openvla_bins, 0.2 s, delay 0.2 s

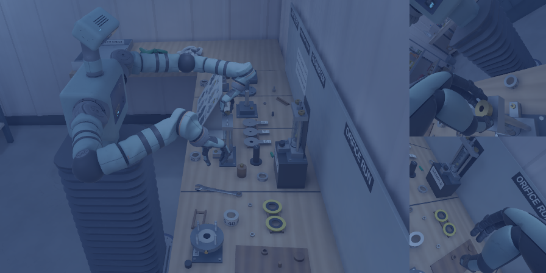R 34 80 1242, 4 82 57, 96 -20 22, 31, tips 13 18 104, 20 61 105, 5 61 106. L 105 -114 1791, 4 83 56, 80 -36 48, 20, tips 12 -21 104, 22 -55 106, 4 -54 106. Base. Camera 1148, -4 -83 -56

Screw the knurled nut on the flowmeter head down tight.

128 128 128 128 128 128 98 128 128 128 128 128 128 128 128 128 127 128 128 125 66 86 96 129 131 128 127 123 127 128 123 127 128 128 128
